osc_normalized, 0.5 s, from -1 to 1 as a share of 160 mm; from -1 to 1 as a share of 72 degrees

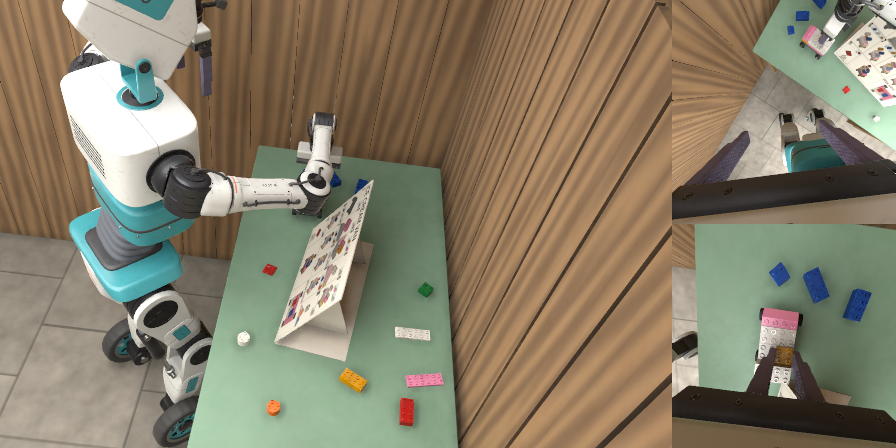R 545 -84 826, 0 1 -100, 73 -68 -1, 31. L 271 137 1195, 0 0 -100, 0 -100 0, 128. Base. Camera -368 -1122 2182, 48 48 -74, 79 -61 11

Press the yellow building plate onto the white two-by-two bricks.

[-0.004, -0.004, 0.025, 0.000, 0.000, 0.000, 1.00, 0.000, 0.000, 0.000, 0.000, 0.000, 0.000, -1.00, 0.000, 0.000, 0.000]
